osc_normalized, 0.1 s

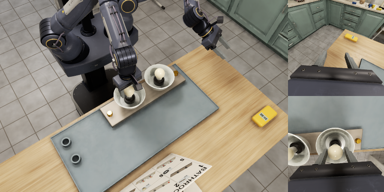R 476 -70 137, 1 0 -100, 0 -100 0, 56. L 583 403 178, 74 38 -56, 46 -89 0, 60. Base. Camera 948 -348 1006, -41 31 -86, 59 80 1

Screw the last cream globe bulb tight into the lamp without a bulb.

[0.000, 0.000, 0.000, -0.003, 0.000, 0.263, 0.00, 0.000, 0.000, 0.000, 0.000, 0.000, 0.000, -0.08, 0.000, 0.000, 0.000]
